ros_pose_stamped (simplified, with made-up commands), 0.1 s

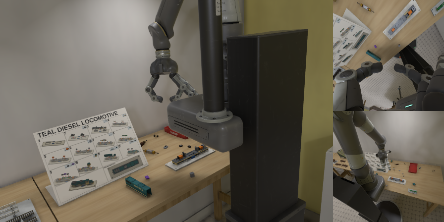R 356 38 327, -7 6 -100, -67 -74 0, 27, tips 0 -26 158, 30 125 157, 0 24 160, -30 122 159. Base. Camera -531 580 596, 82 -50 -29, -54 -84 -9
pose: {position: {x: 0.3561, y: 0.0380, z: 0.3265}, orientation: {x: -0.932, y: 0.360, z: 0.044, w: 0.017}}
gripper: {position: 0.0267}
thumb: {thumb_x: 0.0000, thumb_y: -0.0263, thumb_z: 0.1584}
index: {index_x: 0.0303, index_y: 0.1247, index_z: 0.1568}
middle: {middle_x: 0.0000, middle_y: 0.0236, middle_z: 0.1602}
ring: {ring_x: -0.0303, ring_y: 0.1221, ring_z: 0.1593}
base: {forward: 0.0000, left: 0.0000, turn_left: 0.000}

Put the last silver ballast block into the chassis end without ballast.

pose: {position: {x: 0.3434, y: 0.0621, z: 0.2775}, orientation: {x: -0.963, y: 0.256, z: 0.085, w: 0.017}}
gripper: {position: 0.0265}
thumb: {thumb_x: 0.0000, thumb_y: -0.0269, thumb_z: 0.1584}
middle: {middle_x: 0.0000, middle_y: 0.0230, middle_z: 0.1600}
ring: {ring_x: -0.0303, ring_y: 0.1252, ring_z: 0.1561}
